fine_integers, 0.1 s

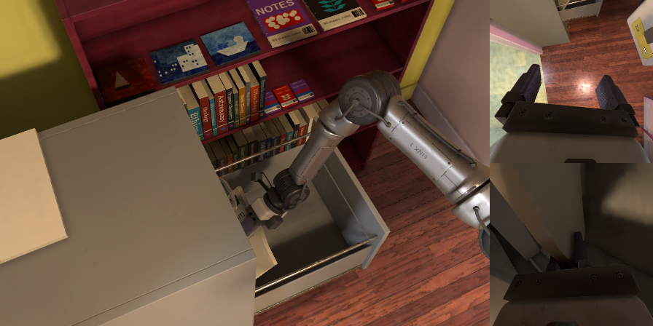R 284 -685 753, 68 -15 -72, -70 15 -69, 13. L 466 20 1433, -15 -56 -81, -81 54 -22, 94. Camera 641 -301 2020, -33 -37 -87, -74 67 0
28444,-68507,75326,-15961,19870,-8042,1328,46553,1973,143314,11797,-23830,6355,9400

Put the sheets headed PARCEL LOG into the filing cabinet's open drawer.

28052,-68514,71809,-15782,19682,-8212,0,46550,1948,143304,11808,-23821,6366,9400
